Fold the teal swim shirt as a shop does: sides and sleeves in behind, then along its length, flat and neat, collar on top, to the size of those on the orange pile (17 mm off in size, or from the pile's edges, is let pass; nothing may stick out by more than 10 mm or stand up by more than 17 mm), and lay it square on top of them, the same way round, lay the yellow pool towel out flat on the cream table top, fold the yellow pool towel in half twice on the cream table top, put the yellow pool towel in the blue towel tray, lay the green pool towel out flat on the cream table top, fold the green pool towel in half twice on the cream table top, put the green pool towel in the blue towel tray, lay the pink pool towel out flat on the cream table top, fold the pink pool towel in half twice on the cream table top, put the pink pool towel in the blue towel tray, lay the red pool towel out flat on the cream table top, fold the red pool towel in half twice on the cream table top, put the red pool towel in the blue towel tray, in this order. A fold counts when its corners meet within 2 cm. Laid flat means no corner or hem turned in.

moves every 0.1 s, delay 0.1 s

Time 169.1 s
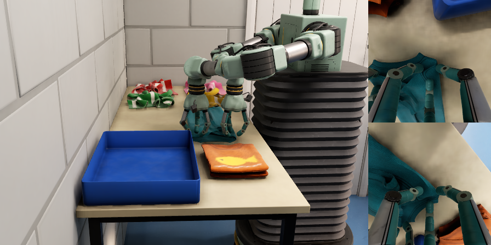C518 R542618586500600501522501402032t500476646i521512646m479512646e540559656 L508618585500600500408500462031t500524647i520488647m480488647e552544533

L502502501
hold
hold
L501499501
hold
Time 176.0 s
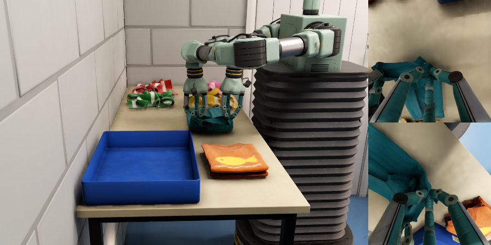C518 R540604597495600499519500402002t500488646i506502648m492503647e533550666 L509604596506600500409505458001t500509647i506496647m492495645e547537539

R501482519498501500500 L500482517498499500500
R501481520498501499500 L500481519498499500500
R501481522498501499500 L499480521497499500500
R501481523498501499500 L499480522
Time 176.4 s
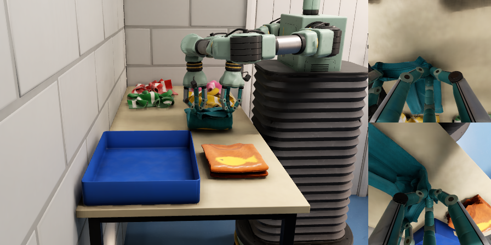C518 R540599602495600497518498402002t500488646i507502648m492503647e530548672 L509599601506600498410505457001t500509647i506496647m492495645e544533544

R501481524497501500500 L499480523497499500500
R501481525497501500500 L500481524497499500500
R500482525497501500500 L500482524497498500500
R500483525497502499500 L500483525497499500500
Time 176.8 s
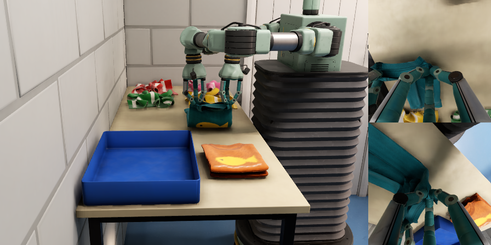C518 R540593609495600494516495401002t500488646i507502648m492503647e528546680 L508593607506600495410503456001t500509647i506496647m493495645e540529550

R500484526497502499500 L499485525496499500500
R500485526497502499500 L499485525496499500500
R500486526496501500500 L499486525496498500500
R500487525496501500500 L500487525496498500500
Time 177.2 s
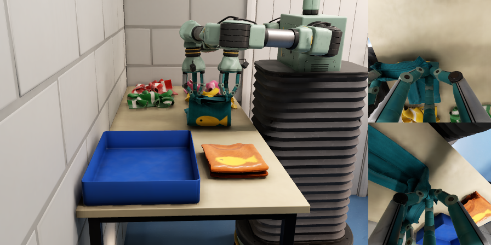C518 R540589617496599491514491401002t500488646i507502648m492503647e526545688 L508589615506599492411502454001t500509647i506496647m493495645e537525558

R500489523496501500500 L500488524496499500500
R500490522496501499500 L500490523496499500500
R499492520496501499500 L500491520496499500500
R499493518 L500492518496499500500
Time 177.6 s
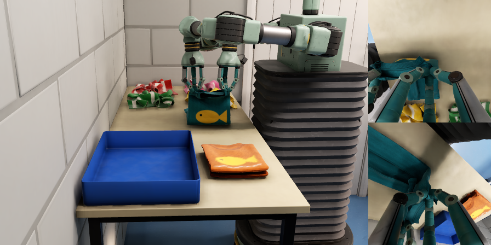C518 R540585624496599486513487402002t500488646i507502648m492503647e525545697 L507585622507599487412500453001t500509647i506496647m493495645e535522567

R500494515497501500500 L500493516497499500500
R500495513 L501495513
R501496509 L501497508
L501498504499500500500
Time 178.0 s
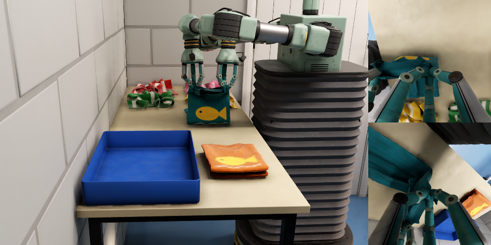C518 R539583629496598483512483402002t500488646i507502648m492504647e526545704 L507583628507598484412498452001t500509647i506496647m493495645e533520574

hold
hold
hold
hold
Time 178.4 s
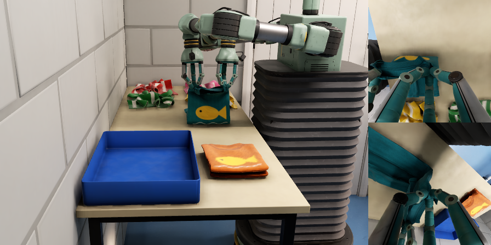C518 R539583630496598483512483402002t500488646i507502648m492504647e526545705 L507583628507598483412498452001t500509647i506496647m493495645e533520575

hold
R501499499499500500500
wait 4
R501501503 L501501502
R501504505 L501503505499500500500
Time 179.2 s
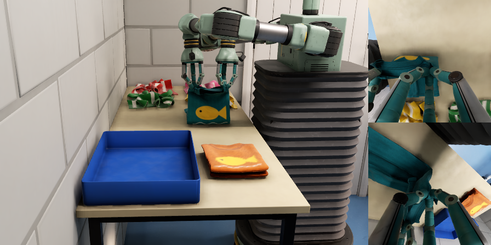C518 R539583630496598482512482402002t500488646i507502648m492504647e526546705 L507583629507598483412498452001t500509647i506496647m493495645e533520575

R501506509499500500500 L501506509
R501508511 L501508511
R500509513 L500510513499499500500
R500511514499500500500 L500511514498499500500
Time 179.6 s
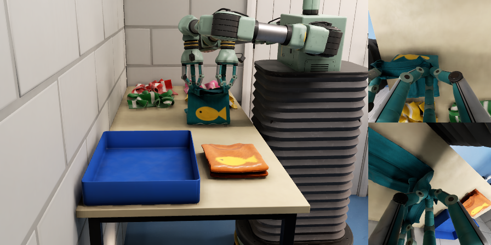C518 R539585632496598481512482402002t500488646i507502648m492504647e526548708 L507585631507598482412498452001t500509647i506496647m493495645e533521578

R500512516 L500512516
R500513517498500500500 L500512517
R500514518 L500514518499499500500
R500515519499501499500 L501515519
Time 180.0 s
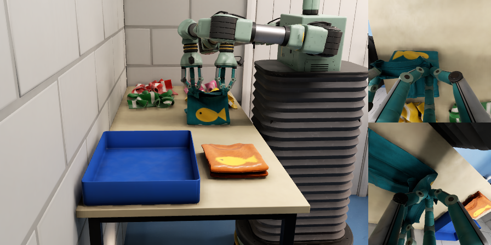C518 R539589637496598480512480403002t500488646i507502648m492504647e528551714 L506589635508598481413497451001t500509647i506496647m493495645e532523583

R500516519 L500516519499499501500
R500516520 L500516520
R500516520 L500516520500499501500
R500517521 L500516520
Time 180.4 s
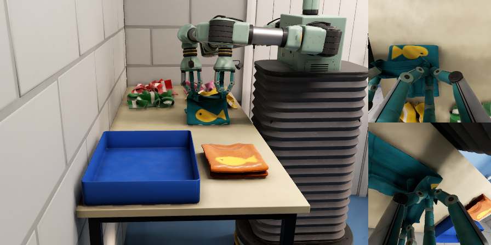C518 R538594643497598479511479403002t500488646i507502648m492504647e530555721 L506594641508598480413496450001t500509647i506496647m493495645e531527590

R500517521500501500500 L500516521
R500517521 L500517521500498500500
R500517520 L500517520
R500517520 L500517520501498501500
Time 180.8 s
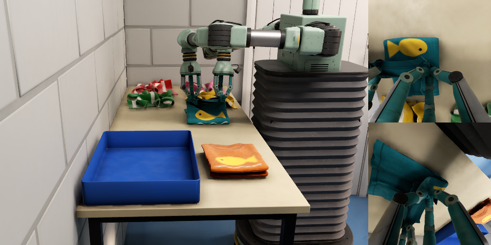C518 R538600650497598479510479403002t500488646i507502648m492504647e534559729 L506600648508598480414496449001t500509647i506496647m493495645e531531597

R500517519502501500500 L500517519502499501500
R500517519 L500517518503499501500
R500516518503501501500 L500516518503499501500
R500515517504501501500 L500514517504498501500
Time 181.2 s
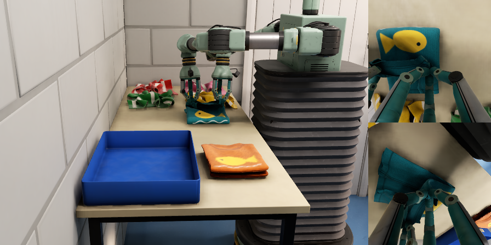C518 R538606656497598480510480402002t500488646i507502648m492504647e538562736 L505606655508598481415497448001t500509647i506496647m493495645e531536603

R500513516504501501500 L500512516504498501500
R500511515505501500500 L501511515504498501500
R500509514506501500500 L500510513505498501500
R501508513507501500500 L501508512507498501500
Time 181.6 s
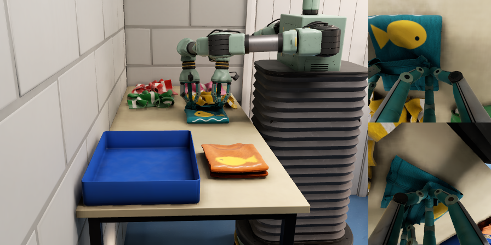C518 R537610662496599484509484402002t500488646i507502648m492504647e540563740 L505610660507599485416498446001t500509647i506496647m493495645e532540607

R500506511508501501500 L500507511509499501500
R500505510509501501500 L501505510509499501500
R500503508509501501500 L501504508509499501500
R501503506508501501500 L501502506508499501500
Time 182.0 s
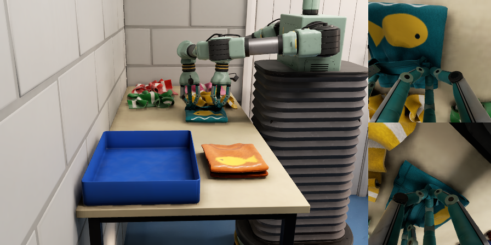C518 R537613666496600492508492401002t500488646i507502648m492504647e539562740 L505613665507600493417502445001t500509647i506496647m493495645e532544606

R501501504506501501500 L501501504506499501500
hold
hold
hold
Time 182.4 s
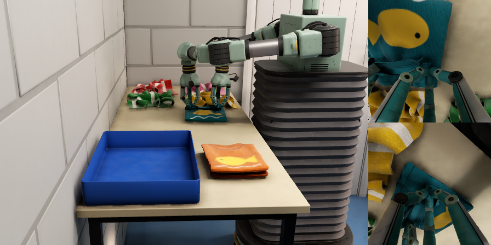C518 R537614668495600499507499400002t500488646i507502648m492504647e538560738 L505614667506600500417505444001t500509647i506496647m493495645e532546604

hold
hold
R501499499
hold
R501499498 L501499498
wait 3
